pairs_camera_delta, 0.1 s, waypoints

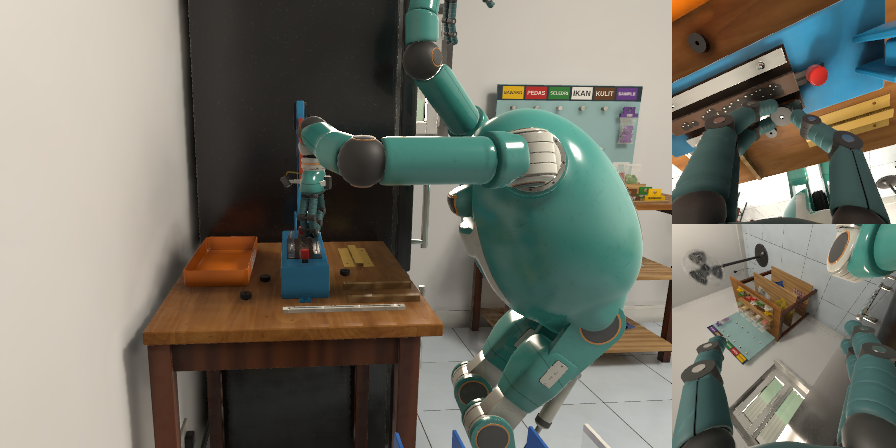R 365 -551 1389, 51 60 61, -72 69 -7, 126, tips 0 -75 146, 12 74 147, -12 74 147. L -53 14 1245, 0 98 21, 33 -20 92, 14, tips 0 16 145, 12 -15 146, -12 -16 147. Base. Camera 381, 1 -98 -21

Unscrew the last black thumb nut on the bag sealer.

R: position x=+0 y=+0 z=+0 thumb thumb_x=+0 thumb_y=+0 thumb_z=+0 | L: position x=+0 y=+0 z=+0 rotation rx=+0.4 ry=-42.1 rz=-9.2 grip=-14 thumb thumb_x=+0 thumb_y=-14 thumb_z=-6 index index_x=+0 index_y=+8 index_z=-3 middle middle_x=+0 middle_y=+12 middle_z=-4 | base forward=+0 left=+0 turn_left=+0.0
